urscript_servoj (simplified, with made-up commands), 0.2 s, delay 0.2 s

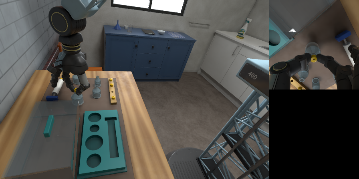R joints 6 56 -13 82 15 41 11, 824 -190 95, 3 -2 -100, 82 -57 4, 9, tips 0 -18 174, 30 95 176, 0 14 177, -30 98 175. Torso joints 637. Camera 683 320 486, -18 -79 -59, -98 12 14
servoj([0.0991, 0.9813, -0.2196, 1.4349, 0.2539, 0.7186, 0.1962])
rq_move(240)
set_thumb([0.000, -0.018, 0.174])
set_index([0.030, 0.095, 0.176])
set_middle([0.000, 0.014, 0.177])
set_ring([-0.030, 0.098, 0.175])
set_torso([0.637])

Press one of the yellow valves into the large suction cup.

servoj([0.1003, 0.9913, -0.2176, 1.4322, 0.2552, 0.7111, 0.1958])
rq_move(255)
set_thumb([0.000, -0.019, 0.174])
set_index([0.030, 0.096, 0.177])
set_middle([0.000, 0.013, 0.177])
set_ring([-0.030, 0.098, 0.176])
